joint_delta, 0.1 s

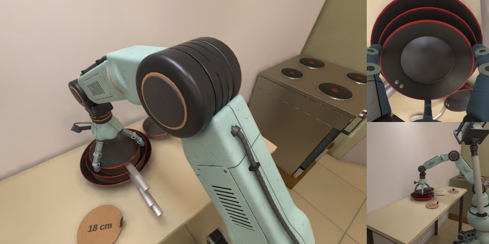R joints -16 22 85 -3 61 73, 505 140 71, 1 1 -100, 56 -83 0, 142, tips 0 -95 138, 82 47 139, -82 47 138. Torso joints 166. Base. Camera 47 162 571, 59 -42 -69, -58 -81 0

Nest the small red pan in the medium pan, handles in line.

R501505507500489499500t500511505i482490508m516491508 B500500500
